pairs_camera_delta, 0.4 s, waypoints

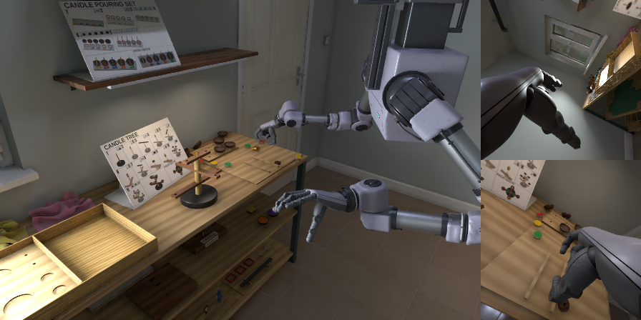R 125 -83 1757, -9 92 38, -78 -31 54, 29, tips 16 17 109, 24 77 109, 5 44 74, -11 40 66, -27 38 60. L 138 163 900, -67 73 -12, 73 68 5, 96, tips 15 12 123, 26 -105 124, 5 -106 125, -16 -106 122, -40 -102 103. Base. Camera 851, 1 -90 -44

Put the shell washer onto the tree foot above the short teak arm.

R: position x=+85 y=+57 z=+112 rotation rx=+4.7 ry=+2.5 rz=-2.7 grip=+1 thumb thumb_x=+0 thumb_y=+0 thumb_z=+0 index index_x=+0 index_y=+0 index_z=+0 middle middle_x=+0 middle_y=+0 middle_z=+0 ring ring_x=+0 ring_y=+0 ring_z=+0 little little_x=+0 little_y=+0 little_z=+0 | L: position x=+0 y=+0 z=+0 rotation rx=-0.1 ry=-0.1 rz=+0.0 thumb thumb_x=+0 thumb_y=+0 thumb_z=+0 index index_x=+0 index_y=+0 index_z=+0 middle middle_x=+0 middle_y=+0 middle_z=+0 | base forward=+0 left=+0 turn_left=+0.0
